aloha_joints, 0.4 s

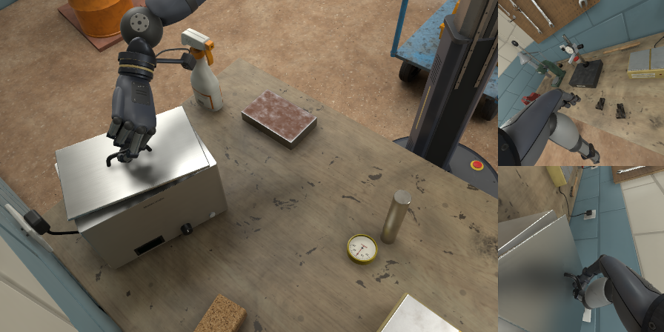R joints 119 95 -138 42 157 -40 -121, 379 -870 217, 31 -57 -76, 92 39 8, 0, tips 16 37 124, 23 50 125, 6 55 125, -10 40 59, -21 39 53. L joints 87 13 -74 99 52 -100 77, 543 -32 337, 0 0 -100, -100 0 0, 96, tips 15 12 123, 21 -106 124, 4 -106 125, -13 -107 122, -28 -104 102. Torso joints 861. Camera 872 -608 827, -58 -5 -81, 4 99 -9
[1.511, 0.224, -1.284, 1.731, 0.901, -1.750, 1.344, 1.00, 0.015, 0.012, 0.123, 0.021, -0.106, 0.124, 0.004, -0.106, 0.125, -0.013, -0.107, 0.122, -0.028, -0.104, 0.102, 2.069, 1.656, -2.409, 0.729, 2.743, -0.691, -2.117, 0.00, 0.016, 0.037, 0.124, 0.023, 0.050, 0.125, 0.006, 0.055, 0.125, -0.010, 0.040, 0.059, -0.021, 0.039, 0.053, 0.861]

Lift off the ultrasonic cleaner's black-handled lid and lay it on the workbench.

[1.511, 0.226, -1.283, 1.734, 0.901, -1.750, 1.344, 1.00, 0.015, 0.012, 0.123, 0.021, -0.106, 0.124, 0.004, -0.106, 0.125, -0.013, -0.107, 0.122, -0.028, -0.104, 0.102, 1.906, 1.817, -2.014, 1.055, 2.248, -0.623, -1.752, 0.00, 0.016, 0.047, 0.121, 0.022, 0.046, 0.123, 0.006, 0.050, 0.123, -0.011, 0.041, 0.057, -0.021, 0.040, 0.052, 0.861]
